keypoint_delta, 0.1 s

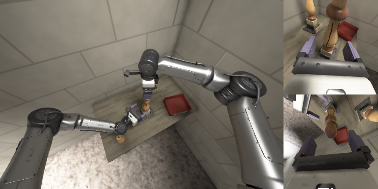R 29 416 299, 0 100 0, 0 0 100, 94. L -13 610 255, 67 18 72, 73 0 -68, 80. Base. Head -4 58. Camera 1495, 0 85 53, 100 0 0

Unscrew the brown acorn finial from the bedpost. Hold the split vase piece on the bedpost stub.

R500518500500499521500499479 L517506517500499501500499501 B500500500
